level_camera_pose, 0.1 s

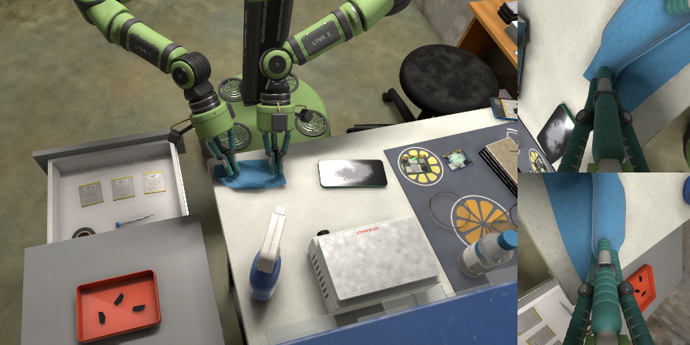R -19 771 468, 38 74 -56, 42 -67 -61, 6. L 80 771 471, 5 74 -67, -90 33 29, 6. Camera 1051, 5 86 51, 100 -5 0
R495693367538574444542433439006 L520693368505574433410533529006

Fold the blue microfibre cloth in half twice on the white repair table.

R495693367537575445542433439001 L521692367506574433410533528016
